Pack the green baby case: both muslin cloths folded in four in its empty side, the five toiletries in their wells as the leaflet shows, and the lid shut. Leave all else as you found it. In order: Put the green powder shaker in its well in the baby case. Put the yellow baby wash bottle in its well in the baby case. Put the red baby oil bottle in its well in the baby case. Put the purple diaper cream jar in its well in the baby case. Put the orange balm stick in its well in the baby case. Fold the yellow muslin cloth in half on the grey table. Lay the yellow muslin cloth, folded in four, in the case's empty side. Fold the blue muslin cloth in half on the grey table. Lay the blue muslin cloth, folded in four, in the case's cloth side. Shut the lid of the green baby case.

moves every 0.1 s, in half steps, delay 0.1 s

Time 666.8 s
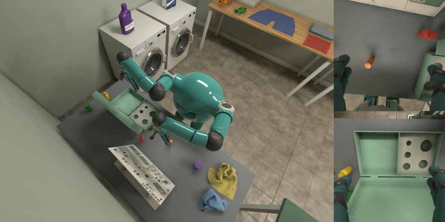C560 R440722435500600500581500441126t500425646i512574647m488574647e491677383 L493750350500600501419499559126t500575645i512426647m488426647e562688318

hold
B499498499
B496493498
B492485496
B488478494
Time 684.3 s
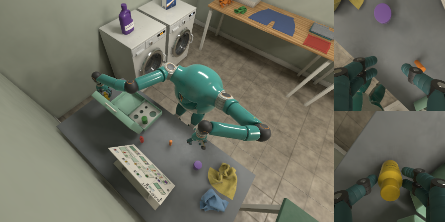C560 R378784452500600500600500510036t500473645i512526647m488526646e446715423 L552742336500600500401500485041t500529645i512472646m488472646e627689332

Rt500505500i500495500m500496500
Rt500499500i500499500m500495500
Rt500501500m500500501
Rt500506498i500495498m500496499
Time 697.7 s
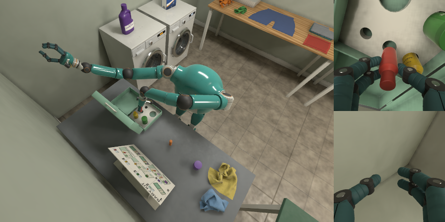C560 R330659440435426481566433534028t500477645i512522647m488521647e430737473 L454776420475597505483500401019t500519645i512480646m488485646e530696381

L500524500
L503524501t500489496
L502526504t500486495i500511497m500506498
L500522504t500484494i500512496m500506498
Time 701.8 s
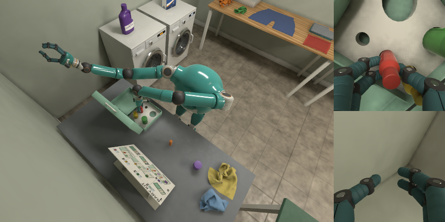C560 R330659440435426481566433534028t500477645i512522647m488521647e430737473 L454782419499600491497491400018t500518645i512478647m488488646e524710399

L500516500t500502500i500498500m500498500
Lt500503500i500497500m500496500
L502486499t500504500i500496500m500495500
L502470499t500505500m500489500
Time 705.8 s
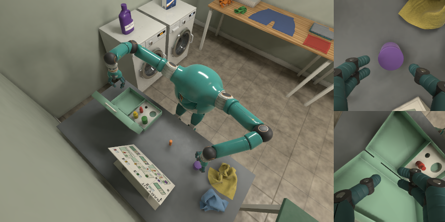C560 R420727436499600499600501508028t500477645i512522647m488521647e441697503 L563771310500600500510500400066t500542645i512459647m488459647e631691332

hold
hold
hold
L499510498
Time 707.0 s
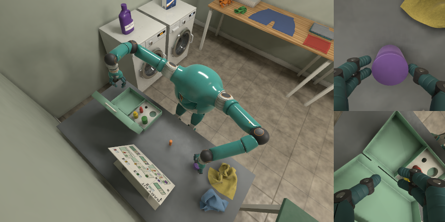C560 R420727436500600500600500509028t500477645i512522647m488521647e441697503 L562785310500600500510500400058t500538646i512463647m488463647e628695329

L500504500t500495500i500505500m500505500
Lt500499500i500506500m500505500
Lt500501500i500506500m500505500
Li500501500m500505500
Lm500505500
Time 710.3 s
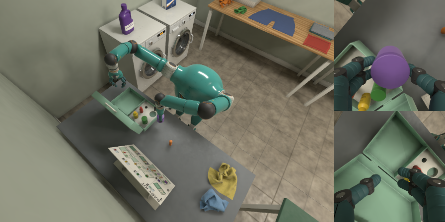C560 R420727436500600500600500509028t500477645i512522647m488521647e441696503 L489763399501600500510500400048t500535645i512469647m488471646e551678360

L423514571
L429518564
L435518555
L448514540
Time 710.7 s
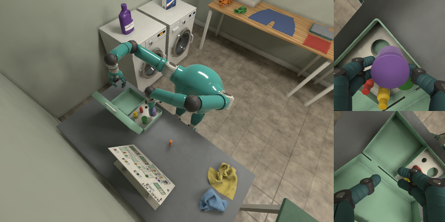C560 R420727436500600500600500509028t500477645i512522647m488521647e441696503 L474767412501600501510500400048t500535645i512469647m488471646e537686374

L463510529
L481506516
hold
L499498498
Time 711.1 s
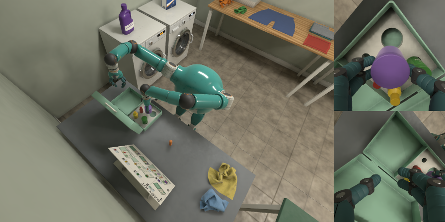C560 R420727436500600500600500509028t500477645i512522647m488521647e441696503 L470768415500600500509500400048t500535645i512469647m488471646e533689379

hold
L502500499
L513504499
L524510500499500498500
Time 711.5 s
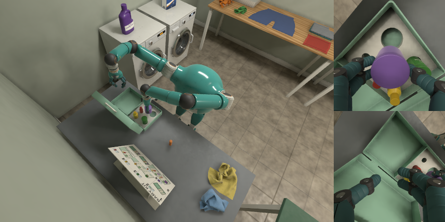C560 R420727436500600500600500509028t500477645i512522647m488521647e441696503 L471768414500600501510500400048t500535645i512469647m488471646e534689378

L533518500
L533526500498500496500
L526530499
L518532500
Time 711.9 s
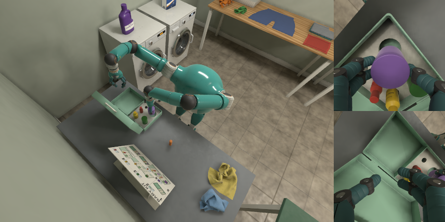C560 R420727436500600500600500509028t500477645i512522647m488521647e441696503 L478775414502600500510499400048t500535645i512469647m488471646e535688376

L509530500
L503528501
L500520500
L500512500
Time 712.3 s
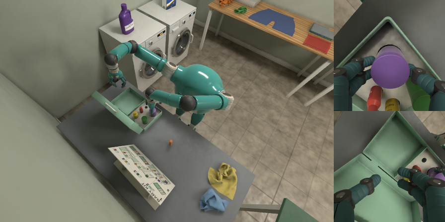C560 R420727436500600500600500509028t500477645i512522647m488521647e441696503 L479780414502600500509499400048t500535645i512469647m488471646e534690376

L500506500
hold
hold
hold
L500512500t500492499i500507499m500506499
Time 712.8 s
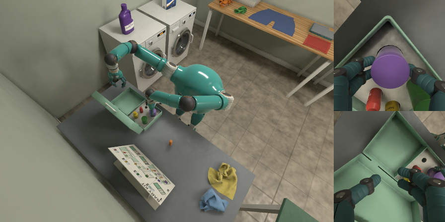C560 R420727436500600500600500509028t500477645i512522647m488521647e441696503 L479780414502600500510499400048t500535645i512469647m488471646e534691376

L500522500t500501500i500501500m500501500
L500518500t500502500i500498500m500498500
L500504500t500502500i500497500m500497500
L500484500t500503500i500496500m500496500
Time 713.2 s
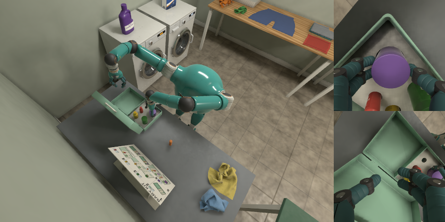C560 R420727436500600500600500509028t500477645i512522647m488521647e441696503 L479784414502600500510499400052t500538645i512467647m488469646e533693376

L502466499t500504500i500494500m500493500
L505454491t500504500
L511450481501498502500t500495500i500505500m500505500
L525454459501494502500t500488500i500512500m500511500
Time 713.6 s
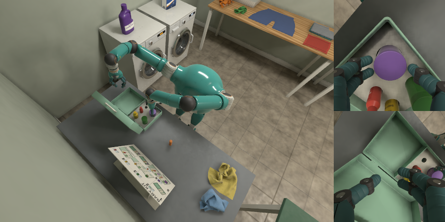C560 R420727437500600500600500509028t500477645i512522647m488521647e441696503 L480776413502600500510499400061t500541645i512463647m488464646e537687374

L538464436501492502500e550456450
L551480412501490502500t500489500i500506500m500505500
L562490398500488500500t500495500i500504499m500503500
L567496389500486500500t500499500m500501500
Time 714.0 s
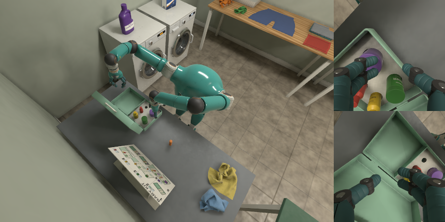C560 R420727437500600500600500509028t500477645i512522647m488521647e441697503 L489770398500600500516500401037t500528645i512473647m488474647e549679360

L567496389500486500500t500497499i500505499m500505499
L567496389499488498500t500498500i500501500m500501500
L565496390499488498500t500496500i500502500m500502500
L563496393499486498500t500500501i500499501m500499501
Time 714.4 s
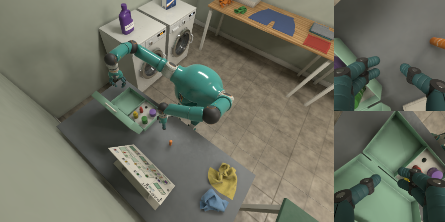C560 R420727436500600500600500509028t500477645i512522647m488521647e441697503 L505769370500600500527500404031t500525645i512477646m488477646e568677345

L560498401500488500500
L549498417500490500500i500499500m500499500
L537498438499492498500
L520498466
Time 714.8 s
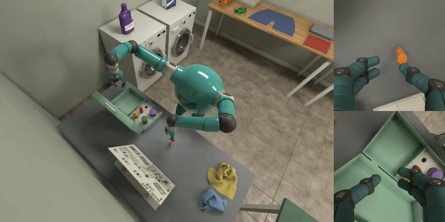C560 R420727436500600500600500509028t500477645i512522647m488521647e441697503 L516768354499600501534501406032t500526646i512476647m488476647e583678337

hold
hold
hold
hold
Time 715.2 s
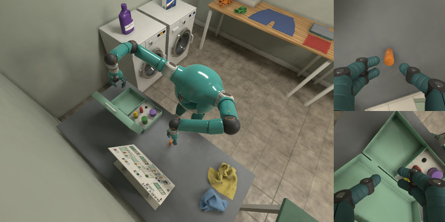C560 R420727436500600500600500509028t500477645i512522647m488521647e441697503 L517768351500600500535500406033t500526646i512476646m488476647e584678337

hold
L497512499
L495524498
L492538497
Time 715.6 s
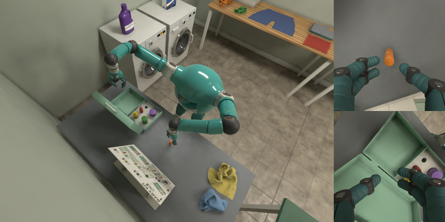C560 R420727436500600500600500509028t500477645i512522647m488521647e441697503 L517770351500600500535500406033t500526646i512476646m488476647e583680336

L492546497e479516497
L496548500e479514499
L498544501t500495500i500504500m500504500
L500536500t500494500m500505500
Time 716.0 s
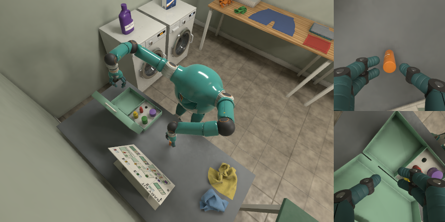C560 R420727436500600500600500509028t500477645i512522647m488521647e441696503 L515780351500600500535500406032t500525646i512476646m488476647e578683336

L500522500i500504500
L500512500t500494500i500505500m500505500
Lt500494500m500505500
Lt500494500i500504500m500505500
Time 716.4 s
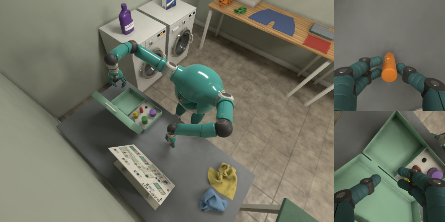C560 R420727436500600500600500509028t500477645i512522647m488521647e441696503 L515784351500600500535500406019t500518646i512482646m488482647e577685335

Lt500494500i500505500m500505500
Lt500500499i500500501m500505500
Li500500499m500505500
Lt500495498i500504499m500502499
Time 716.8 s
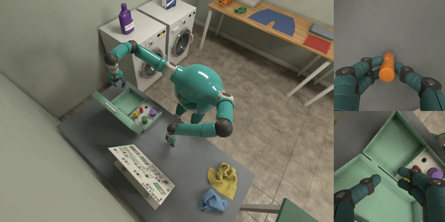C560 R420727436500600500600500509028t500477645i512522647m488521647e441696503 L515784351500600500535500406015t500517646i512482647m488487647e577685335

Lt500488496i500508497m500504498
L500498500t500486495i500509497m500505497
L500480500t500487495i500510497m500508497
L500458500
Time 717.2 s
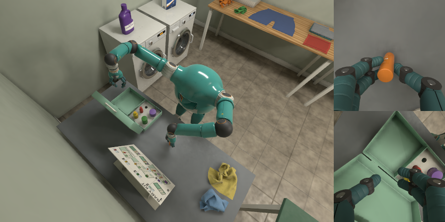C560 R420727436500600500600500509028t500477645i512522647m488521647e441696503 L515782350500600500535500406012t500514645i512482647m488486646e578684335

L497442504i500511496
L494432511t500488495m500509497
L483436526t500487495i500512496
L470446545
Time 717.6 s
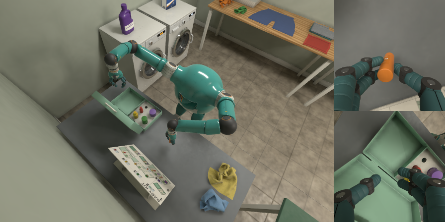C560 R420727436500600500600500509028t500477645i512522647m488521647e441696503 L514769353500600500535500406012t500514645i512483647m488487646e580678338

L455464565m500509496
L445476581
L439484591t500486494m500510496
L437486596i500513495e426490559
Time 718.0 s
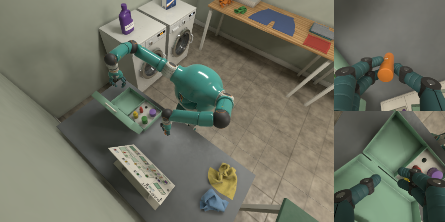C560 R420727436500600500600500509028t500477645i512522647m488521647e441696503 L503762370500600500535500406011t500513645i512483647m488487646e568675346

L437488596e427492565
L436488594t500485494
L436490594
L435492597i500514495m500511496
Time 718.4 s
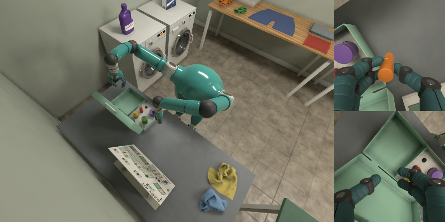C560 R420727436500600500600500509028t500477645i512522647m488521647e441696503 L489760390501600500535500406011t500513645i512483646m488487646e552675361

L435494597t500485493
L436498594t500484493
L436506594
L436514590
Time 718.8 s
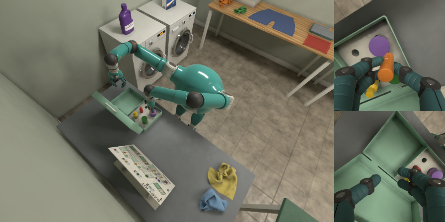C560 R420727436500600500600500509028t500477645i512522647m488521647e441696503 L475760411501600500535500406011t500513645i512483646m488487646e538681378

L439522582
L445526572
L456524556
L467518538
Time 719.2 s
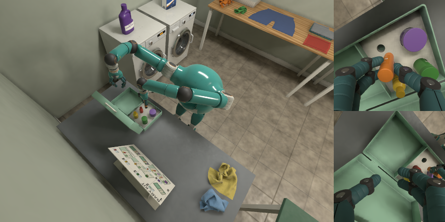C560 R420727437500600500600500509028t500477645i512522647m488521647e441696503 L463765427501600500535500406011t500513645i512483647m488487646e529692395

L482510517
L494504505
hold
hold
hold
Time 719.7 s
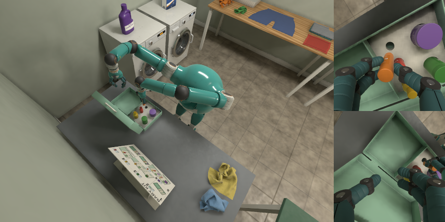C560 R420727436500600500600500509028t500477645i512522647m488521647e441696503 L461766429500600500535500406011t500513645i512483647m488487646e528695398

hold
L497500499
hold
L499500498
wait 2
L507508501
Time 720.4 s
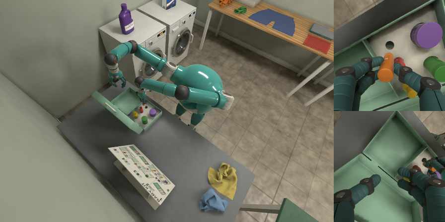C560 R420727436500600500600500509028t500477645i512522647m488521647e441696503 L460766429500600500535500406011t500513645i512483647m488487646e528695398

L514520502502500499500
L517528503504500500500
L515534504504500500500
L511536504
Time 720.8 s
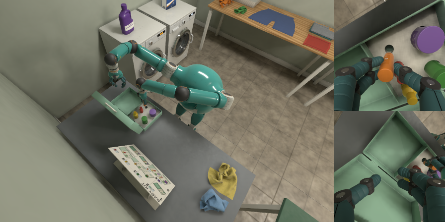C560 R420727436500600500600500509028t500477645i512522647m488521647e441696503 L463772430500600503535502406011t500513645i512483647m488487646e528695395

L505534502502500499500
L503528501
L502522499
L500518500
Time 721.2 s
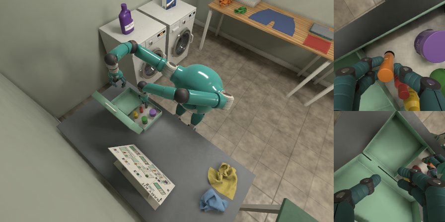C560 R420727436500600500600500509028t500477645i512522647m488521647e441696503 L464777430501600503535503406011t500513645i512483647m488487646e527698394

L500512500
L500506500
hold
hold
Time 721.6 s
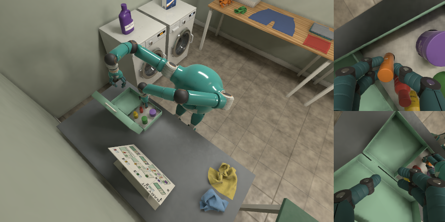C560 R420727436500600500600500509028t500477645i512522647m488521647e441696503 L464780430501600503535503406011t500513645i512483647m488487646e527699394

hold
hold
hold
L501500502t500485493i500515494m500511495
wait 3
